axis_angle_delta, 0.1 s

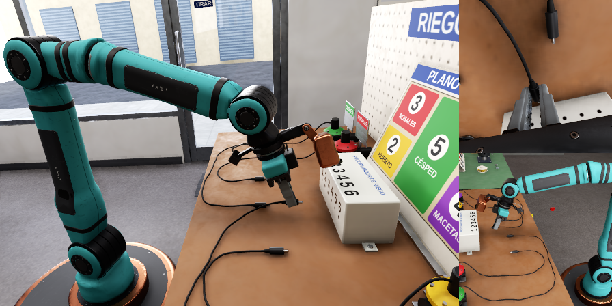R 652 -199 51, 33 -4 -94, 12 99 0, 12. Camera 531 -771 425, -1 92 -40, 100 -2 -8

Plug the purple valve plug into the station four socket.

position: 4.4 -0.2 0.1; rotation: -0.07 -0.25 0.97 1.6; gripper: 0.0
